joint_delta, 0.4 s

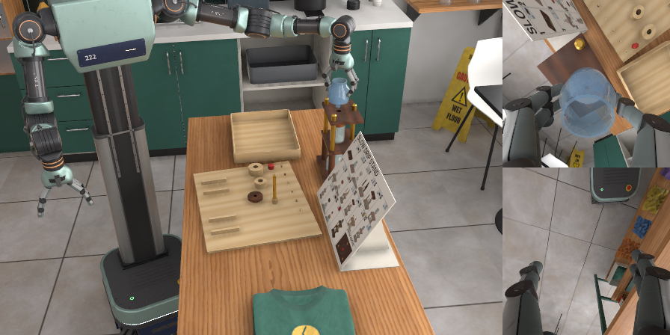R joints 10 8 104 9 -114 -88, 458 -274 236, 0 0 -100, 0 100 0, 126, tips 0 -75 146, 12 74 147, -12 74 147. L joints 26 68 48 57 -96 -4, 386 750 366, 1 -1 -100, -83 -56 0, 67, tips 0 45 145, 12 -39 146, -12 -38 146. Torso joints 928. Base. Camera 1920 -254 1230, -77 32 -55, 41 91 -4

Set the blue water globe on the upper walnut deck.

L493499503500506503486t500477496i500518497m500520497 B500500500
